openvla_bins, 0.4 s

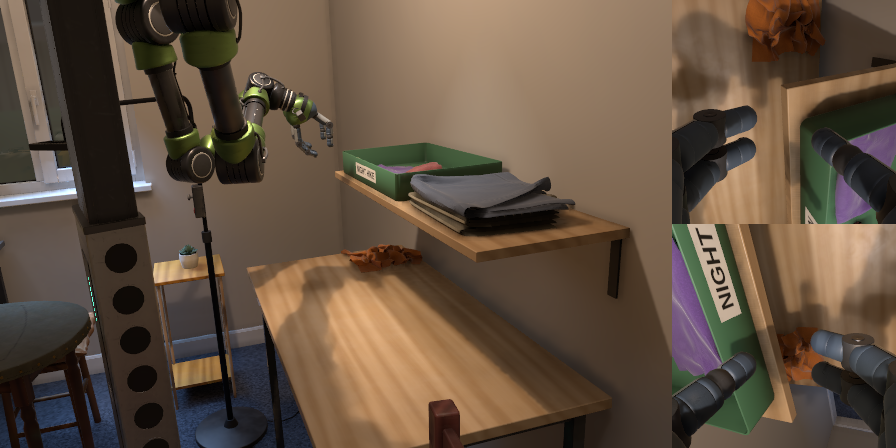R -43 -221 1606, 49 82 30, -86 51 2, 35, tips 0 -27 146, 12 26 147, -12 25 147. L -67 -268 1777, 49 82 30, 86 -51 -2, 35, tips 0 27 146, 12 -26 147, -12 -26 147. Base. Camera 670, -6 -96 -27

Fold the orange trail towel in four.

130 129 137 127 128 128 72 128 128 128 128 128 128 128 128 128 130 130 138 127 128 128 72 128 128 128 128 128 128 128 128 128 167 173 156
